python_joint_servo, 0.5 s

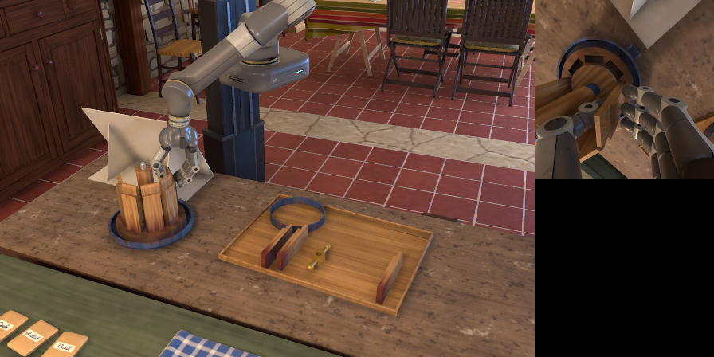R joints 23 64 -62 121 69 55 142, 164 -466 153, -4 -13 -99, 40 90 -13, 22, tips 0 -42 176, 30 4 174, 0 3 174, -30 4 174. Torso joints 932. Base. Camera 1410 -1296 957, -62 61 -49, 71 71 -2
arm.servo_j([0.401, 1.119, -1.089, 2.119, 1.206, 0.968, 2.475])
arm.gripper.move(0.022)
arm.move_thumb(0.000, -0.042, 0.176)
arm.move_index(0.030, 0.004, 0.174)
arm.move_middle(0.000, 0.003, 0.174)
arm.move_ring(-0.030, 0.004, 0.174)
torso.move(0.932)
base.move(0.000, 0.000, 0.000)

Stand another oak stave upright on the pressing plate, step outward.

arm.gripper.move(0.021)
arm.move_thumb(0.000, -0.039, 0.176)
arm.move_index(0.030, 0.005, 0.175)
arm.move_middle(0.000, 0.003, 0.173)
arm.move_ring(-0.030, 0.003, 0.174)
